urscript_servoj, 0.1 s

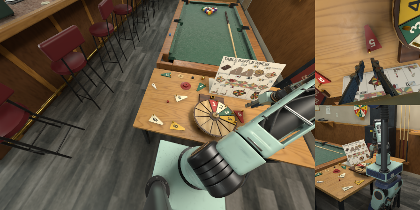R joints 44 56 -1 78 21 36 -64, 529 -419 89, 28 0 -96, -7 100 -2, 26. Torso joints 429. Base. Camera -14 151 750, 50 12 -86, 24 -97 0
servoj([0.7721, 0.9798, -0.0176, 1.3559, 0.3615, 0.6353, -1.1252])
rq_move(207)
set_torso([0.429])
set_base([0.000, 0.000, 0.0000])

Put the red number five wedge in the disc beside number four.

servoj([0.7582, 1.0073, 0.0121, 1.2838, 0.2129, 0.7440, -0.9320])
set_torso([0.430])
